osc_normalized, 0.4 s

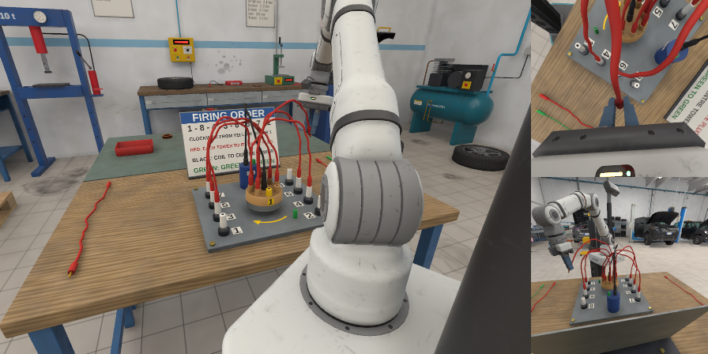R 422 -497 238, 3 20 -98, 99 11 5, 13. Base. Camera -31 344 475, 56 -72 -40, -79 -61 0

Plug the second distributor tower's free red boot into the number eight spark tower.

[0.187, 0.025, -0.230, 0.386, 0.033, -0.209, 1.00, 0.000, 0.000, 0.000]
